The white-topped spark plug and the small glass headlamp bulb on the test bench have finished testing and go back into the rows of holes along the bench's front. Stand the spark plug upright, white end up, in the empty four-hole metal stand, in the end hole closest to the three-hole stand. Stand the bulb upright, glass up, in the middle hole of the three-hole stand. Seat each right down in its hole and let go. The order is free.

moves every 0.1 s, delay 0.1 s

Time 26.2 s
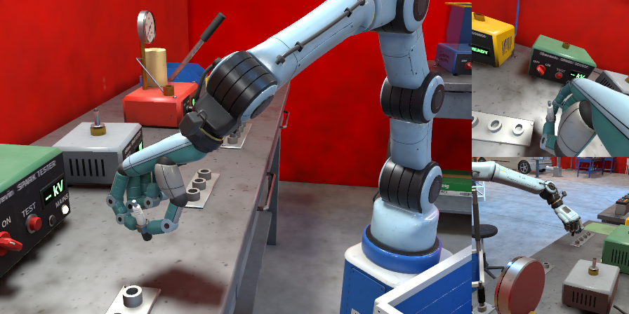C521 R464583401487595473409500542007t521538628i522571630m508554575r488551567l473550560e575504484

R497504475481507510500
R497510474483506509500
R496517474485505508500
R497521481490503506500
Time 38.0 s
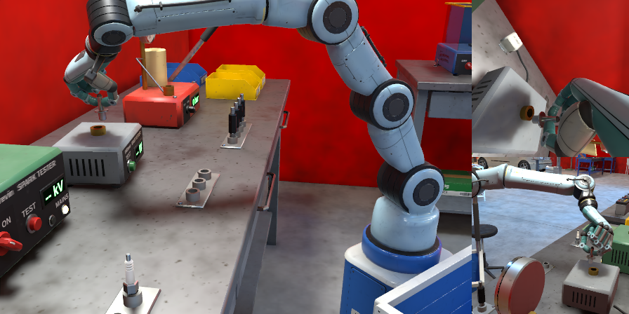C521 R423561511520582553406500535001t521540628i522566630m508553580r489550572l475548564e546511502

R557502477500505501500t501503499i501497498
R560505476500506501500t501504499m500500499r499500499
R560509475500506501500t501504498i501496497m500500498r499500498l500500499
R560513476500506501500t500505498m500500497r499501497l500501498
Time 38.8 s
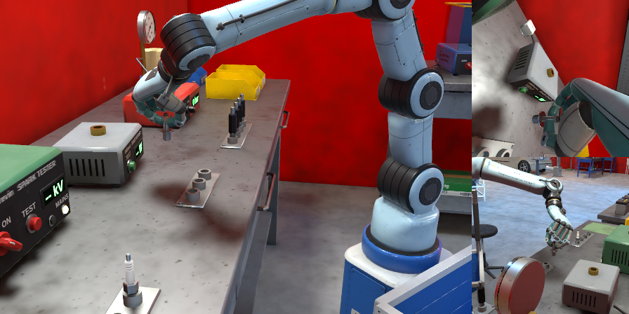C521 R465569494523583551412495546001t521541628i522566630m508554576r488550568l474549561e574499502

R540535483500505500500
R530536487500504500500
R518533492
R509527496
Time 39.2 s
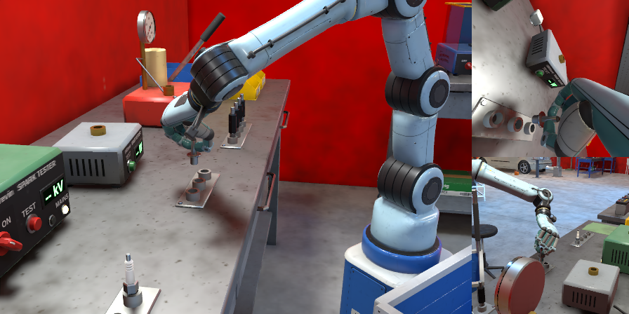C521 R478581489524583551414494551001t521541628i523566630m508554575r488551567l474549561e580498502

R504517499
Rt500503499i500497498
Rt500502500i500498499m500499501r500500501l501500501
Rm500499503r500499502l501499502
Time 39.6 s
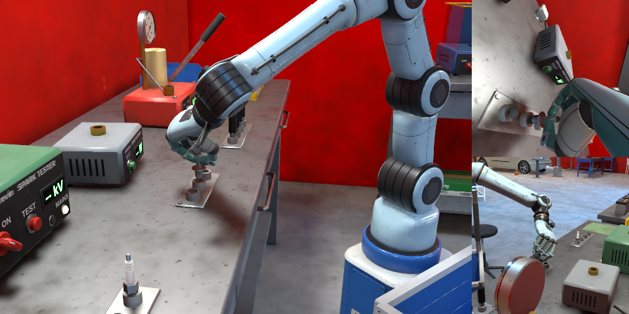C521 R480587488525583550414494552001t521541628i522566630m508554575r488551567l474549561e579499501

Rm499499504r500499503l501499503
R500500500t501503499r500499503
R499502500499500499500
R499505500
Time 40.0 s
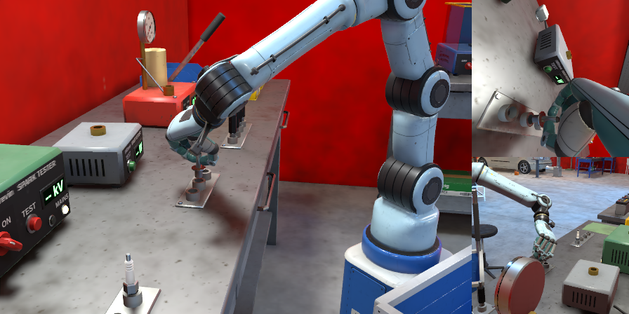C521 R480587488525583550414495552001t521540629i522566630m507552579r488550570l474548564e579499501

R499506501499500499500
R500506500m500500502l501499501
R500506500
R501506500e497497498
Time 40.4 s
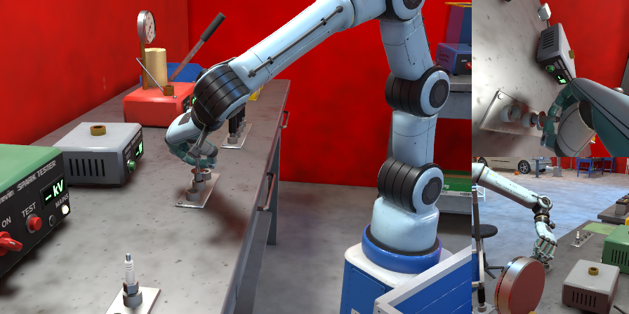C521 R480589488526583549414496552001t521540629i522566630m507552580r488550571l475548564e579500501

R501505500
hold
Rm500500499l500501500
hold
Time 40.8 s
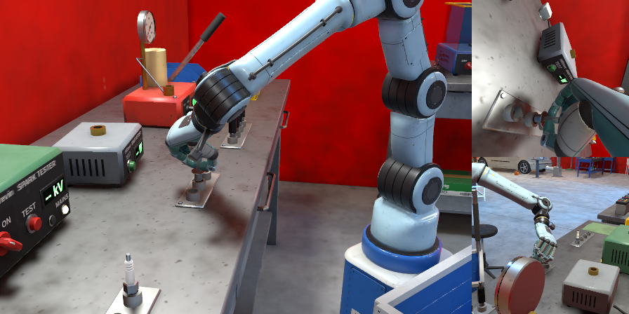C521 R480590488526583549414496552001t521541628i522566629m507552581r488550571l475547565e578499500

Rt500503499i500497499
Rt500504498i500496498m500500498r500500498l500500499
R500499500i501496498m500501497r500501497l500501498
R500496500500500499500t501505498i501495498l500501497
R500496499500500498500t501504498i501496498m500501497r500501497
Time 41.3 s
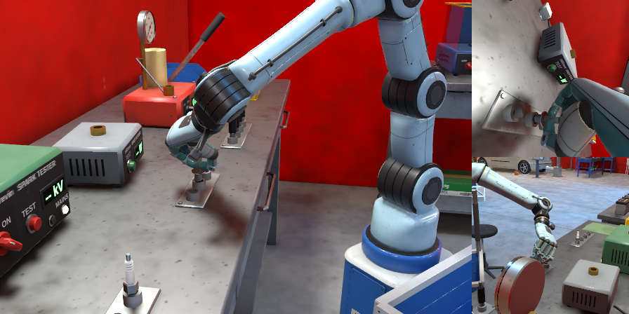C521 R480590488526583549414496552000t521541628i522566629m507552579r488550570l474548564e578499500

R500497499500500497500t501502499i500498499m500500499r500500499
R500498499500500496500m500500501r500500501l501499501
Rm500499503r500499503l501499502
R501499500500500498500m500499503l501499503
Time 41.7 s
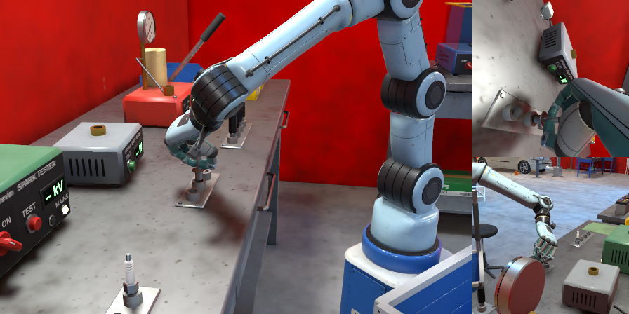C521 R480589488529582549414499552001t521541628i522566630m507553576r488550568l474549562e577499500

Rm500500503r500499502
hold
hold
R499500500
R498501500
